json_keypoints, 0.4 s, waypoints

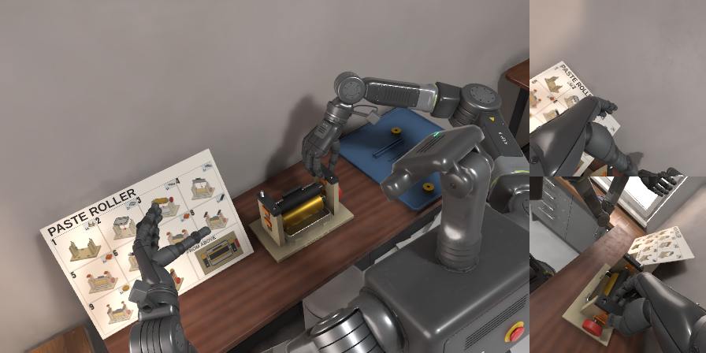R 480 -50 151, -2 -3 -100, -8 100 -2, 20, tips 15 29 125, 21 64 126, 4 63 125, -12 62 122, -27 60 109. L 355 366 360, 47 -88 7, -88 -47 -3, 96, tips 15 12 123, 21 -106 124, 4 -106 125, -13 -107 122, -28 -104 102. Base. Camera -253 456 1002, 66 -30 -69, -51 -85 -11
{"right": {"points": [482.4, -46.4, 271.3, 481.3, -69.4, 151.9, 477.9, -29.7, 150.9], "thumb": [15.3, 28.7, 124.6], "index": [21.2, 63.8, 126.1], "middle": [3.9, 63.4, 125.1], "ring": [-12.2, 62.0, 121.7], "little": [-27.5, 59.6, 109.4]}, "left": {"points": [298.9, 472.2, 352.6, 303.8, 339.2, 358.8, 406.2, 393.6, 361.9], "thumb": [15.0, 12.0, 123.1], "index": [21.1, -105.6, 124.2], "middle": [4.0, -106.2, 125.3], "ring": [-12.6, -106.9, 121.5], "little": [-28.2, -104.4, 102.2]}, "base": [0.0, 0.0, 0.000]}

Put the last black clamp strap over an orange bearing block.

{"right": {"points": [482.6, -46.4, 270.8, 481.6, -69.5, 151.4, 478.2, -29.7, 150.4], "thumb": [15.4, 27.6, 124.6], "index": [21.2, 64.8, 126.2], "middle": [3.9, 64.4, 125.1], "ring": [-12.2, 63.0, 121.7], "little": [-27.5, 60.6, 109.4]}, "left": {"points": [298.8, 472.2, 352.6, 303.8, 339.2, 358.7, 406.1, 393.7, 362.0]}, "base": [-0.2, 0.0, 0.000]}
